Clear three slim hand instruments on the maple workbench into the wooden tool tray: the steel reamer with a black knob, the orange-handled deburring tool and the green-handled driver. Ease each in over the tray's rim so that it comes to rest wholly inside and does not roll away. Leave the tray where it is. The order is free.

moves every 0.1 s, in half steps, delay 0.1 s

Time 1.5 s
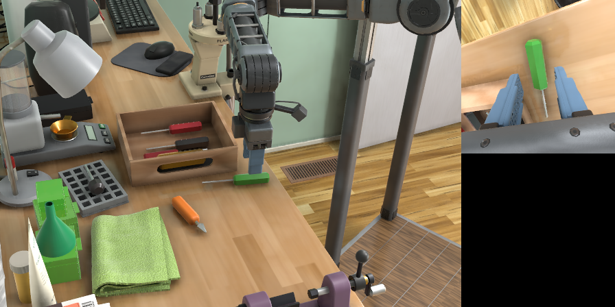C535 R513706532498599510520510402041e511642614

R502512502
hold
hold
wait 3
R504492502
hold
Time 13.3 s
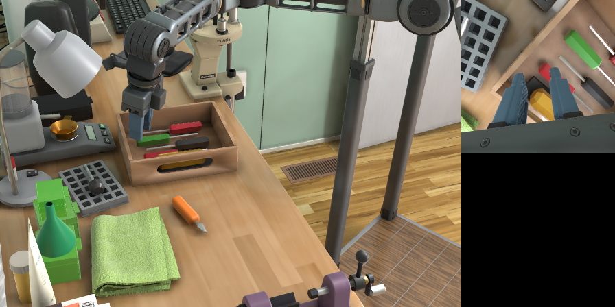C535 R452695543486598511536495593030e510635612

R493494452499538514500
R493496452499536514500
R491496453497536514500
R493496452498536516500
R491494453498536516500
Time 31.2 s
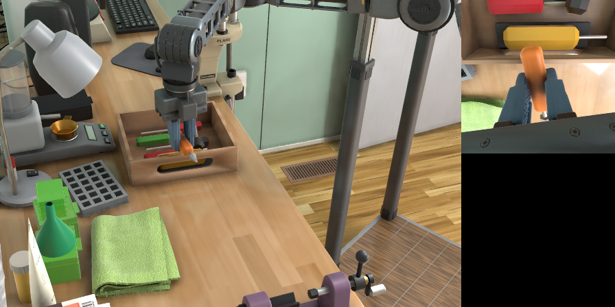C535 R476693534500600499590501544022e511635617

R489480608500514500500e534488579
R488486604500512500500
R489504592500512500500
R493528573502510500500
R497552549502506500500
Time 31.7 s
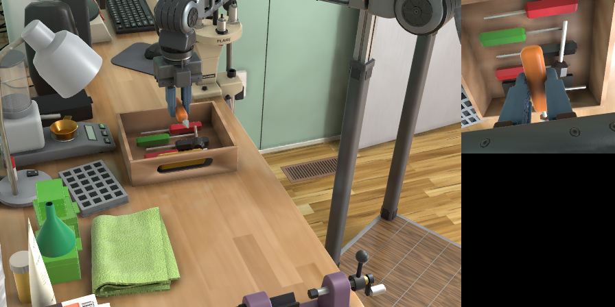C535 R473691561500600499594501533022e520634637

R499564526e512532515
R501560510500502500500
R502540504
R504520500
hold
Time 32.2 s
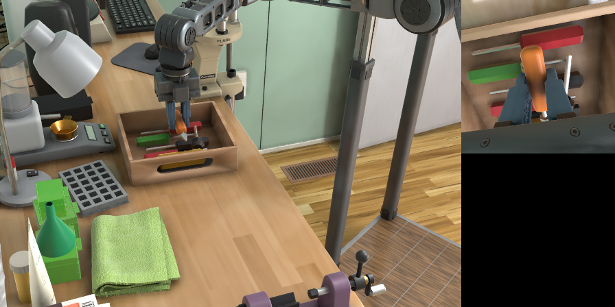C535 R472706568500600500595500530022e523642641

hold
hold
R502498500
R502502502
R502506502
R502508502
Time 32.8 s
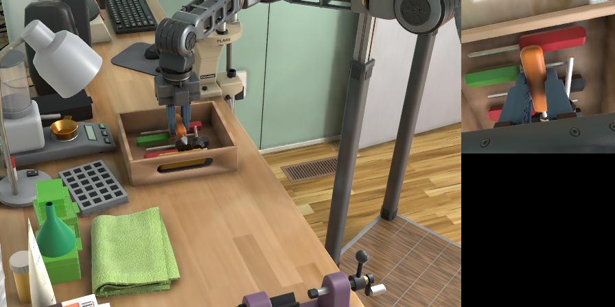C535 R472708568500600500595500530022e523643641

R502508500
R502508500
R502508500
R502496500
hold
R502496502
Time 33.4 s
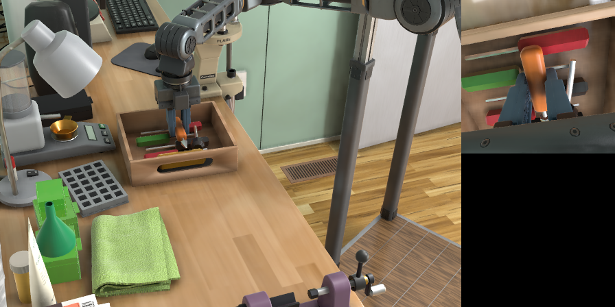C535 R472710568500600500595500530022e523644641

hold
hold
hold
R502496500500500500516
hold
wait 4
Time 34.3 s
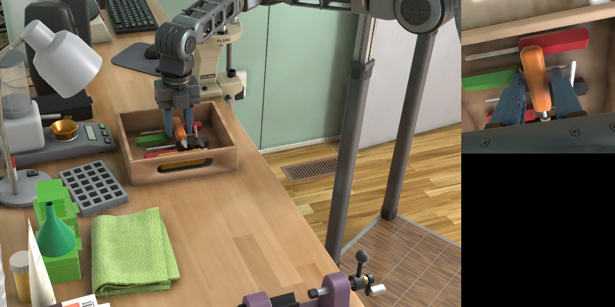C535 R472710568500600500595500530038e523645641

hold
hold
R504478502
R504456502
R502428502
R504412498e496452500
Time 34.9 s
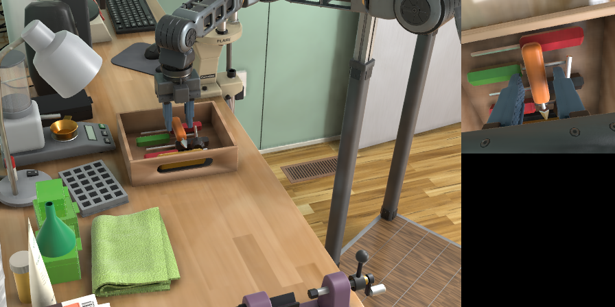C535 R472704569500600500595500530038e523643641

R514404495e498444502
R529406489
R554424479
R575446468e505468506
R585462463
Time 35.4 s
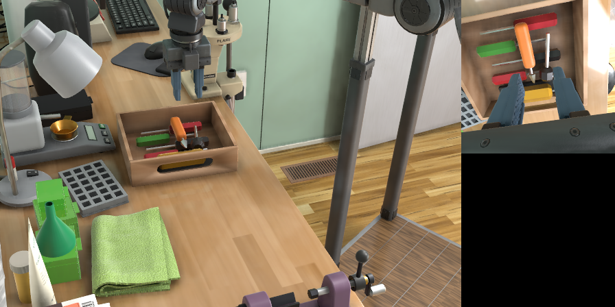C535 R480683565500600500595500530038e523631642

R583468464
R569478471
R550484479
R529490489
hold
